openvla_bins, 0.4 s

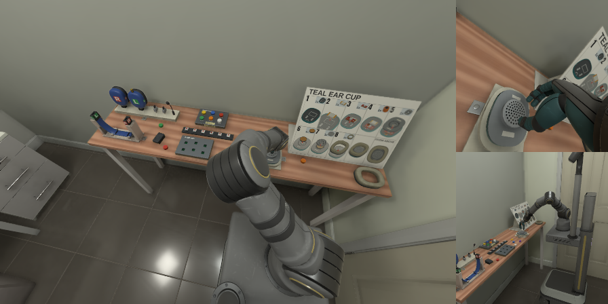R 205 -16 780, 0 56 83, 58 -68 45, 31, tips 12 18 104, 20 61 105, 5 61 105. Base. Camera 1475, 0 -55 -83

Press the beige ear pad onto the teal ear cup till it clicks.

193 136 109 128 150 162 98 128 128 128 128 128 128 128 128 128 128 128 128
